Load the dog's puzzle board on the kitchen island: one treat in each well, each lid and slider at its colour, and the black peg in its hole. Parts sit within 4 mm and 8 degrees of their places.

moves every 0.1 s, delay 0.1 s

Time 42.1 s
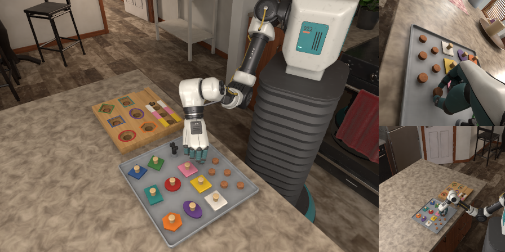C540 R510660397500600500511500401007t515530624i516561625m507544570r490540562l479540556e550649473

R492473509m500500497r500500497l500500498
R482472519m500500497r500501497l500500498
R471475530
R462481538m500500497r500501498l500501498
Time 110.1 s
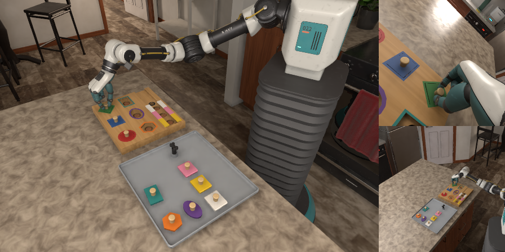C540 R416655463500600495429497429007t515530624i516558626m506545563r490542556l478542551e504620518

R509481491m500499504r500499504l500499503
R517482480t500491500i500513500m500499507r500499507l501498506
R527487467t500499500i500503500m500500506l500498504
R535492457m500500506r500500504l500500503
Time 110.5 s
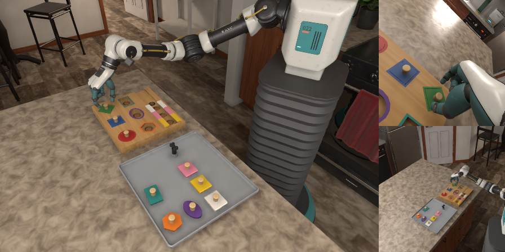C540 R420648458500600495429496429030t515515625i515577626m506544569r490541562l479540556e504621516

R539496452501501500500m500500504l500500502
R539497451m500500503r500500502
R538497452
R537498453l500500501
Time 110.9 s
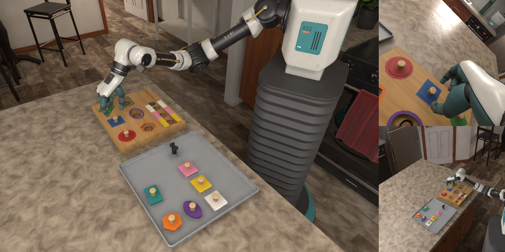C540 R434647440500600496429497430028t515517625i515576625m506544574r490541565l479540558e510630504

R538498452501501500500
R538498452
R539498452
R538499453
